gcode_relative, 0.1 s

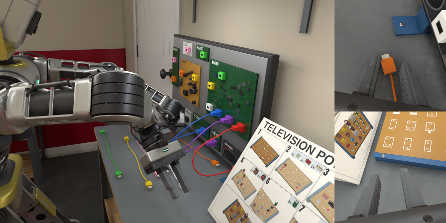R 434 -321 94, 27 -65 -71, -93 -38 0, 30. L 610 201 25, 23 67 -71, 94 -33 0, 30. Base. Camera 192 -853 524, 33 88 -35, 94 -35 1

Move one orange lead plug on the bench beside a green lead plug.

T2 G91 G1 X0.4 Y0.9 Z-2.2
